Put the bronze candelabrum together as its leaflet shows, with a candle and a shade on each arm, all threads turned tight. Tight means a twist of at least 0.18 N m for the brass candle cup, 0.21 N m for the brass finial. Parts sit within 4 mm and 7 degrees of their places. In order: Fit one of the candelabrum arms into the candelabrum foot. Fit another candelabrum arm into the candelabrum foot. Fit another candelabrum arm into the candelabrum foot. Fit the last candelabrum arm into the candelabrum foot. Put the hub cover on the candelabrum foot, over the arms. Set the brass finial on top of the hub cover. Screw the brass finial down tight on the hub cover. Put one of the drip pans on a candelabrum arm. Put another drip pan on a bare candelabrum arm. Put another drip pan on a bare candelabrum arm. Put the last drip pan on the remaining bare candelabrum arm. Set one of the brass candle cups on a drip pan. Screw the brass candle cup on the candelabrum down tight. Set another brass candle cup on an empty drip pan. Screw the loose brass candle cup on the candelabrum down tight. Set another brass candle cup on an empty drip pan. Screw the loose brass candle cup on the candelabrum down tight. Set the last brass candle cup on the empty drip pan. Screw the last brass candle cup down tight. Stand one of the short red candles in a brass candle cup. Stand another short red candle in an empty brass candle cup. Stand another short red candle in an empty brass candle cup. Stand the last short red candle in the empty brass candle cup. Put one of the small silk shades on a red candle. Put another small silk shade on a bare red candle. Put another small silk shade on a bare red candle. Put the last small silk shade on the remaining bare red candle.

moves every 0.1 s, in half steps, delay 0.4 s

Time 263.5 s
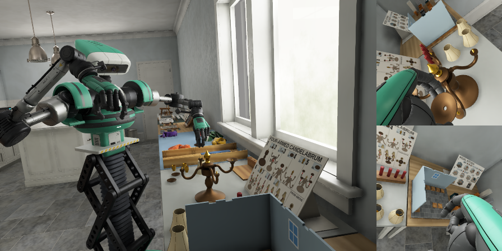C509 R439520436500600500593500462040t515509617i515585618m506543574r490540566l478539559e350524446 L509577556499600500479500598049t515487624i524423625m507423625r490458556l478458551e478524659

L503510501502500499500
L503520501
L503526501502500499500
L504526499
L504524499502500499500
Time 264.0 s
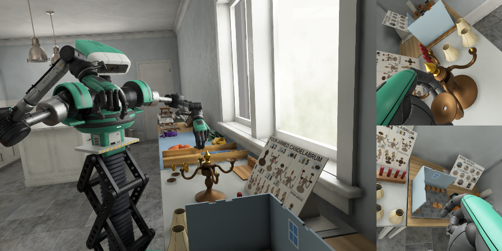C509 R439520436500600500593500462040t515509617i515585618m506543574r490540566l478539559e350524446 L509579556499600500479500598049t515487624i524423625m507423625r490458556l478458551e478525659

L500522500
L500518500
L500514500
hold
hold
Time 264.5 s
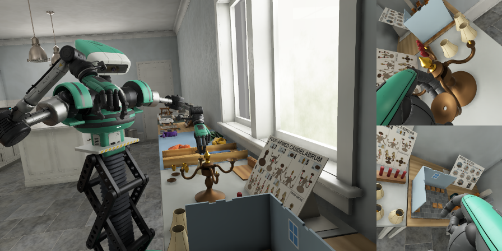C509 R439520436500600500593500462040t515509617i515585618m506543574r490540566l478539559e350524446 L510586556499600501479499598049t515487624i524423625m507423625r490458556l478458551e479527658

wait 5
L499500498
L497502499
L497502499
hold
L500500500
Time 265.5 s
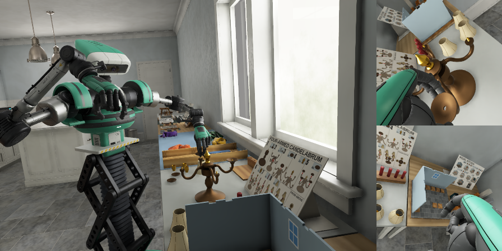C509 R439520436500600500593500462040t515509617i515585618m506543574r490540566l478539559e350524446 L510587556500600501479499598049t515487624i524423625m507423625r490458556l478458551e479528658

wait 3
L500502500
L500506500
L500508500
L500506500
L498504501
hold
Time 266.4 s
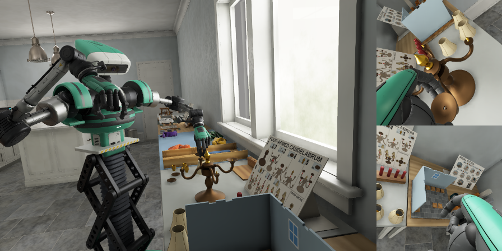C509 R439520436500600500593500462040t515509617i515585618m506543574r490540566l478539559e350524446 L510588556500600501479499598049t515487624i524423625m507423625r490458556l478458551e479528658

Lt502484498i499507499m499508498r500499500
hold
hold
L502502499
L502506499
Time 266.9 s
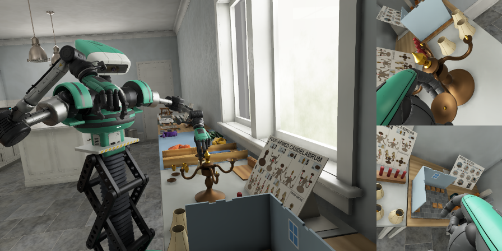C509 R439520436500600500593500462040t515509617i515585618m506543574r490540566l478539559e350524446 L510590556500600501479499598049t515487624i524423625m507423625r490458556l478458551e478529658

L500510500
L500510500
L500506500
hold
Lt500485498i500507499
